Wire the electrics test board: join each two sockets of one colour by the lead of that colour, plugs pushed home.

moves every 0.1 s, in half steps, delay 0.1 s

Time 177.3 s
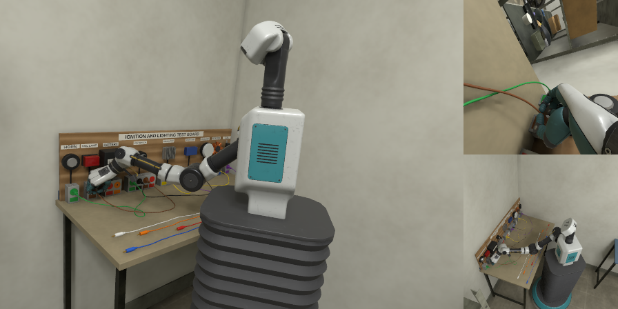C513 R369627549463587534432500427000t518537606i520553608m506544571r490540563l479539557e474587525

R492494512t500507497i501493496m500500498l500501498
R490492513
R490490516t499508497i501492496m500500498r499501498
R490490516
Rt499509496i502491495l500500499
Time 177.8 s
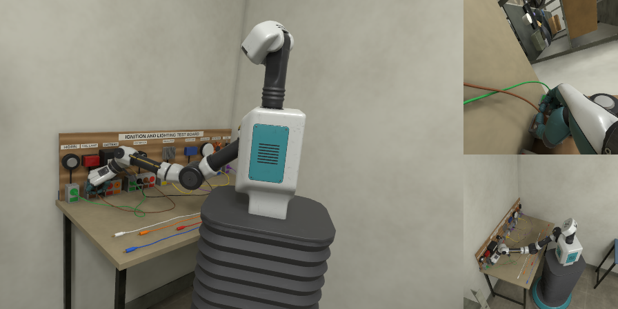C513 R368627549464587533432500426000t520537605i519553608m506544568r490541560l479541555e473586525

hold
Rt499510495i502489493m500500499r500500499
hold
R496492508t499509496i502491494
R504494499t498503499i500498498m500500503r500500502l500500502
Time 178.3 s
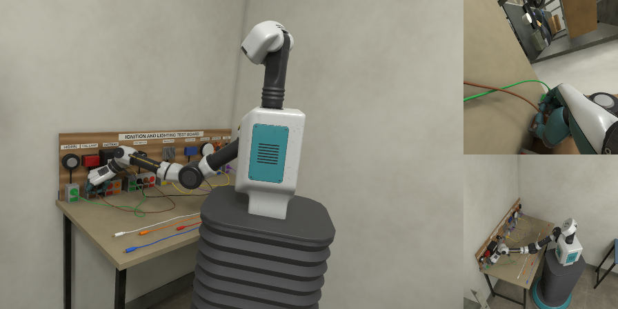C513 R367627550464587533432500427000t520537605i520553607m506544566r490542559l478541554e473586526

R507496496t498495502i499507500m500500506r500500504l501498503
R505496496t498492503i498510500m500501505r500499504l500499503
Rt498491503i498511500m500500505r500500502
Rt499496500i499506500r500500502l500500502
Ri500501500r500500502
